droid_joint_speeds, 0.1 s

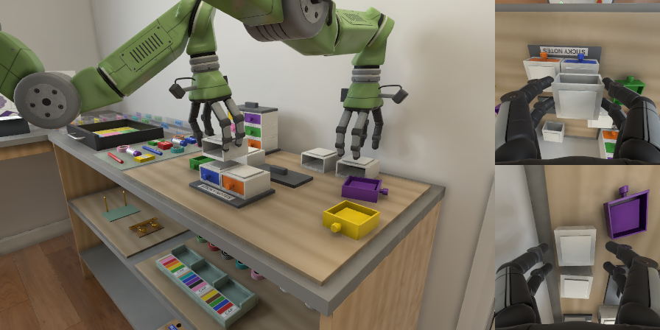R joints -3 47 16 30 37 -114 -141, 678 -163 83, 0 0 -100, -100 -3 0, 86, tips 18 -51 147, 18 51 147, -18 51 147, -18 -51 147. L joints -25 -16 45 95 110 161 43, 416 37 115, 10 -7 -99, 1 100 -7, 72, tips 18 44 146, 18 -44 147, -18 -43 147, -18 44 147. Torso joints 708. Base. Camera 9 -479 275, 66 69 -32, 72 -70 -2

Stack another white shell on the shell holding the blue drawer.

[0.00, -0.02, 0.02, 0.01, 0.01, -0.02, 0.01, 0.32, 0.000, 0.000, 0.000, 0.000, 0.000, 0.000, 0.000, 0.000, 0.000, 0.000, 0.000, 0.000, -0.02, 0.00, -0.02, 0.02, 0.00, -0.01, 0.03, 0.55, 0.000, 0.000, 0.000, 0.000, 0.000, 0.000, 0.000, 0.000, 0.000, 0.000, 0.000, 0.000, 0.000, 0.000, 0.000, 0.00]
